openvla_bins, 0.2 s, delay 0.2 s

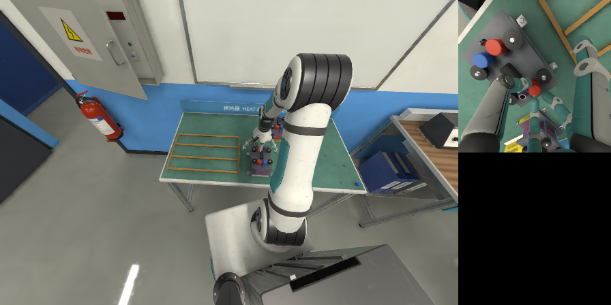R 177 -35 898, 0 58 82, 11 -81 57, 28, tips 0 -22 146, 95 -31 142, 13 18 147, -13 18 146, -95 -31 142. Base. Camera 828, 0 -58 -82

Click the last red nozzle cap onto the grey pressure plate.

128 128 128 128 128 128 49 128 128 128 131 127 126 128 128 128 128 128 128 127 128 127 128 128 128
